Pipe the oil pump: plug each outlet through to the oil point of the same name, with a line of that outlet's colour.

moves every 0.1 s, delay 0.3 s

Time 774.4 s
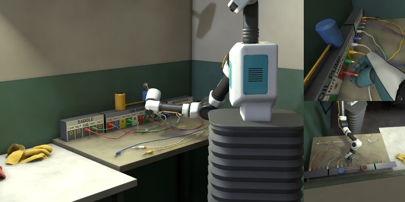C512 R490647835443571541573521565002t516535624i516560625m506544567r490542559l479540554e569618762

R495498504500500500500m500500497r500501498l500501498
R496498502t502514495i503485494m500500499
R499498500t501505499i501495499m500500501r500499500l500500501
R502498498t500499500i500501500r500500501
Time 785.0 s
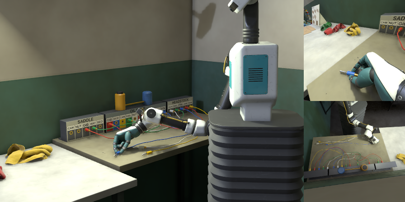C512 R460657713477572434406503535001t515535624i516559625m507543571r490540563l479539557e571632717

R501492500i500496499m500500497r500501498l500501499
R502483501500503500500
R503474504499506500500m500501499
R507468509499510500500
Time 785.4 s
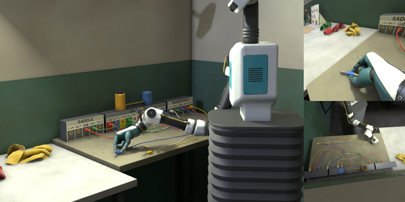C512 R460656714477572435407503536002t515534624i516559626m507544568r491540560l479539554e571632717

R511466516500515499500
R514467521500518499500
R515472525499518499500t501506498i501494498r499501500l500501500
R516477528499518499500t501507498i501493498m500500499r499501499l500501499
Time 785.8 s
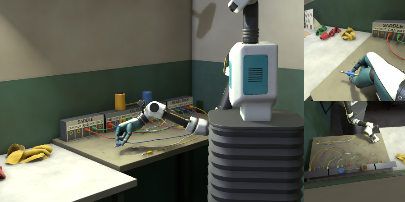C512 R462644719468572438413504550002t515534624i516559626m507544567r491541559l479540554e573632715

R516481530499519499500t501508498i501492498m500500498r499501498
R517485530499519499500t501509497i501491497m500500497l500501498
R518487530499518499500t502511497i502490497r500501498
R518489531499518499500i502490496r500501498l500501498
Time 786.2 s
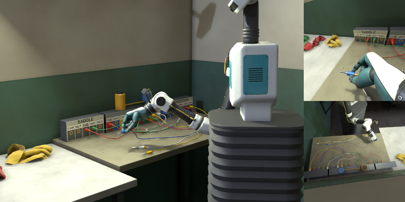C512 R468634731453572448430506571002t515534624i516559625m507545566r490541559l479541553e578633716

R517490532499518499500t501509497i501492497m500500499
R517493533499518499500t501510497i501490497r500501499
R518494533499518499500t501509497i501492497
R518495534499519499500t501505499i501495499
